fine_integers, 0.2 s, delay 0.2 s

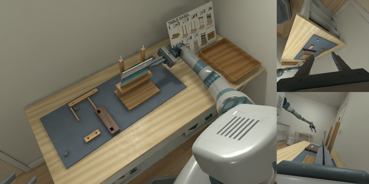R 590 -449 193, 24 97 7, 95 -25 16, 3. L 595 356 236, 38 -68 -62, 87 50 -1, 77. Base. Camera 144 192 1061, 36 -44 -82, -78 -63 -1
58975,-44898,19258,-12693,-11699,-15452,327,59535,35563,23600,11525,19948,-5677,7665,0,0,0

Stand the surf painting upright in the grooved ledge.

59783,-45429,19253,-13216,-10711,-14638,0,59512,35572,23619,11525,19944,-5680,7665,-4,3,3
